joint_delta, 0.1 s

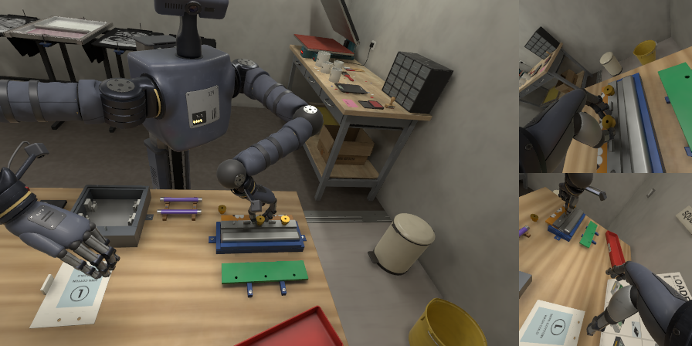R joints 80 116 -75 118 119 -62 -39, 330 -461 196, 0 0 -100, 80 60 0, 96, tips 15 -12 123, 21 106 124, 4 106 125, -13 107 122, -28 104 102. L joints 86 -5 -101 90 77 -116 166, 434 -35 68, 1 1 -100, -32 -95 -1, 23, tips 15 -27 124, 24 -64 125, 6 -65 125, -10 -43 56, -22 -42 50. Torso joints 706. Base. Camera 733 -495 670, -46 64 -61, 74 66 13

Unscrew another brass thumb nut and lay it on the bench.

R504500505501500493505500 L513528494584422528376507t500503500i500495500m500495500r500500501l501501501 T497 B500500500
